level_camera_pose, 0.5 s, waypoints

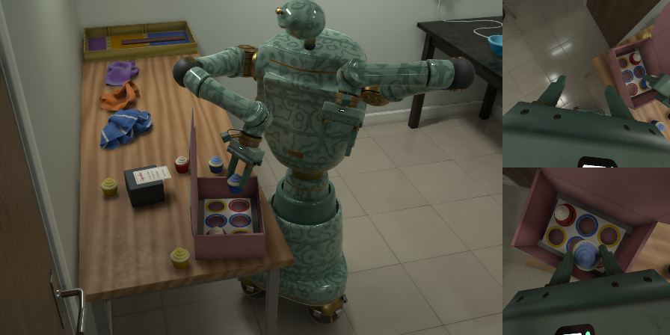R -35 934 1321, -30 92 -26, -66 0 75, 49. L 240 778 1260, -24 86 -44, -88 0 47, 74. Base. Camera 1083, 1 56 83, 100 -1 0
R491734580470592474434500575049 L560695565476586456412500547074 B500500500

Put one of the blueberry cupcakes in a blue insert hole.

R495737571472592472429500571048
